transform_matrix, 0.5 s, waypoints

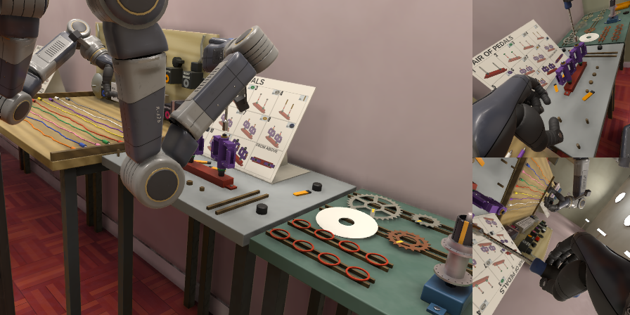R 452 -77 308, 88 44 -17, -45 89 -5, 23, tips 15 26 124, 20 62 125, 4 66 125, -12 66 122, -27 62 109. L 369 263 179, -7 -35 -93, -70 69 -20, 14, tips 18 -27 106, 17 -67 108, 6 -44 74, -10 -40 66, -21 -39 60. Base. Camera -260 -757 390, 72 63 -30, 68 -73 9
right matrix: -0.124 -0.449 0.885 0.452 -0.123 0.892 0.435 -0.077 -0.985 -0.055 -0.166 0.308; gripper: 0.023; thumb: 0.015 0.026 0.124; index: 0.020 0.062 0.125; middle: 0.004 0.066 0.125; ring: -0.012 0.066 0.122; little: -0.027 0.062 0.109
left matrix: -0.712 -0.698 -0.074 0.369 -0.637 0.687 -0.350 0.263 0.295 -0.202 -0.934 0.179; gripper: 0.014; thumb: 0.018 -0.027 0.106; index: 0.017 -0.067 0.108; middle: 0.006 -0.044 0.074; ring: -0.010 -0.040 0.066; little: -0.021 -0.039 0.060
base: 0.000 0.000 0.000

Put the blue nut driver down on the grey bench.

right matrix: -0.031 -0.883 0.468 0.453 -0.170 0.466 0.868 -0.080 -0.985 -0.052 -0.164 0.308; gripper: 0.008; thumb: 0.017 0.066 0.106; index: 0.020 0.042 0.117; middle: 0.004 0.054 0.121; ring: -0.011 0.060 0.120; little: -0.027 0.062 0.108
left matrix: -0.712 -0.698 -0.074 0.369 -0.637 0.687 -0.350 0.263 0.296 -0.202 -0.934 0.179; index: 0.018 -0.067 0.108
